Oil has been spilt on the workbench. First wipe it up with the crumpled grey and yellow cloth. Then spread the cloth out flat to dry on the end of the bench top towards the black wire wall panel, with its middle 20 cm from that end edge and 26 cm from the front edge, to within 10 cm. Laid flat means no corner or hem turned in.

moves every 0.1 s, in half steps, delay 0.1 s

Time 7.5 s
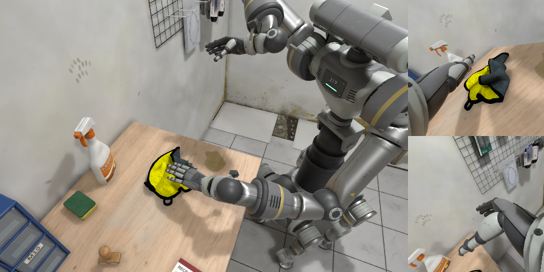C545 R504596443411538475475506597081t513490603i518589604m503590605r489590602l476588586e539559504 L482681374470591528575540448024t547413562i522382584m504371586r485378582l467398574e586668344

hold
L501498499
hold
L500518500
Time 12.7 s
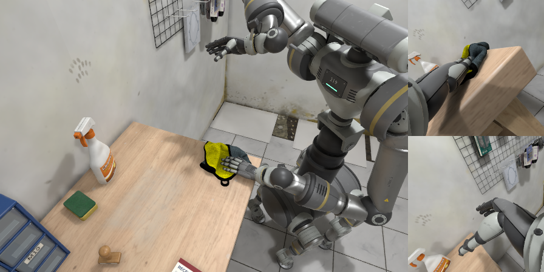C545 R505596443411538475475506597081t513490603i518589604m503590605r489590602l476588586e539559504 L531704400469592524574539445023t541412563i522380581m502371585r484379582l467397572e633687350

L431512529t505504502m502502502
L432512495r501500500l500499498
L443512463t499501503i500500501m501502503r500499498
L461512438t494499503
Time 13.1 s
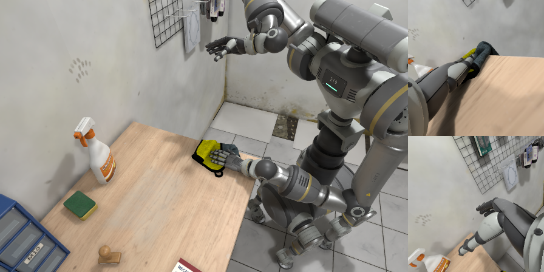C545 R505596443411538475475506597081t513490603i518589604m503590605r489590602l476588586e539559504 L519704406469592525573539444026t551415562i523380581m505372585r486378582l466396571e620687356

L475512422t492499503m499501503l500499499
L485512415t492499503m498502502r499499498l500499499
L490512416t493499503
L491512418497500497500t494500503r498499498l500499498
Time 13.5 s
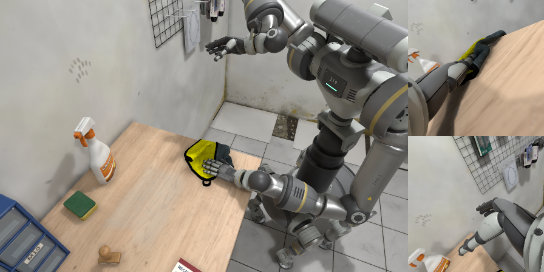C545 R504596443411538475475506597081t513490603i518589604m503590605r489590602l476588586e539559504 L513704392470592524573539444026t548413562i523379581m505371586r486378582l467396572e616683347

L490514416m498502503r498499497
L490514416r498499497
L491512415m498502503r498499496l500499499
L491512415496500496500t495500503r499498495
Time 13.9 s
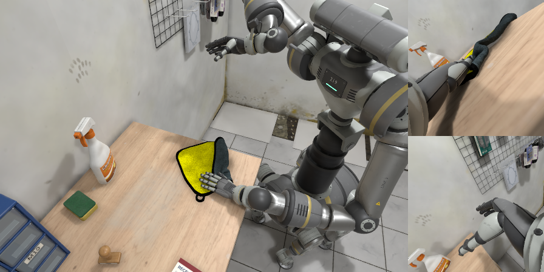C545 R504596443411538475475506597081t513490603i518589604m503590605r489590602l476588586e539559504 L510704376469592524573539443025t546413562i522379581m504371585r485378582l467397572e616679338

L492512428m498501501r499497494
L496514457r501500500l499499498
L499512484497498497500t497501503m498502502r501501503
Lt497501503i500502501m499503503r501503505
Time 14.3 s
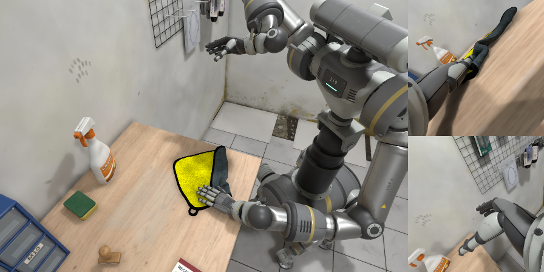C545 R504596443411538475475506597081t513490603i518589604m503590605r489590602l476588586e539559504 L509704363470592524573538443025t545412562i522379581m503370585r484376577l467396571e614675333

Lm499504503l500499499
L497490497499500499500l500499499
L496464493497498497500
L492440486l500499499
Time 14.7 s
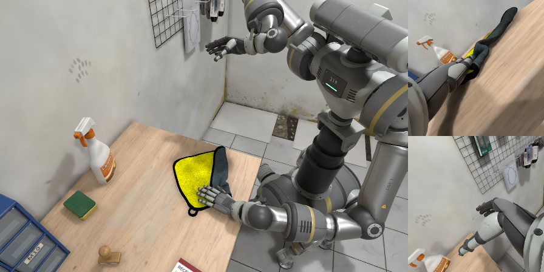C545 R504596443411538475475506597081t513490603i518589604m503590605r489590602l476588586e539559504 L509703363470593524573538443024t545413563i522380582m503372586r485378582l466396571e614675333

L486422485t499499500i500499500m501499500
L479410487t502499498
L471406484t504499498m501498499
L467406479m501498498
